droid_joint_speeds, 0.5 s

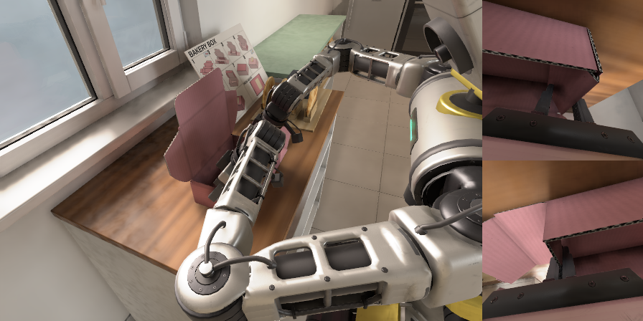R joints 89 38 -95 115 62 -80 79, 468 -114 35, 43 1 -90, -2 100 0, 3. L joints 79 34 -83 118 47 -95 81, 473 105 59, 57 8 -82, -2 100 8, 34. Torso joints 282. Base. Camera 199 489 525, 37 -69 -63, -90 -43 -5

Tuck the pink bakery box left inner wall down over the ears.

[0.00, 0.00, 0.00, 0.00, 0.00, 0.00, 0.00, 1.00, 0.05, 0.02, -0.19, 0.01, -0.10, -0.09, -0.07, 0.69, -0.001, 0.000, 0.000, 0.000]
